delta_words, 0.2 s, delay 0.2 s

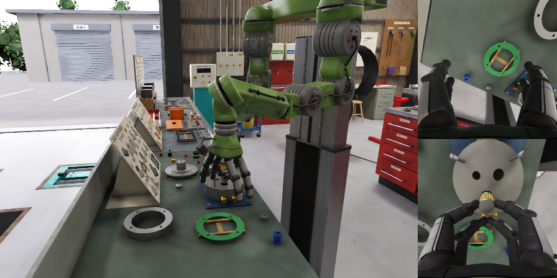R 57 409 963, 0 100 0, 99 0 15, 23, tips 18 -20 146, 18 19 146, -18 5 146, -18 -6 146. L 40 334 702, 0 100 1, -62 -1 78, 126, tips 18 74 147, 18 -74 147, -18 -74 147, -18 74 147. Base. Camera 519, 0 28 96, 100 1 0

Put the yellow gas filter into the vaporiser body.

R left 1 down 9 open 2t500499500i500501500m500501500r500499500 L right 0 B500500500
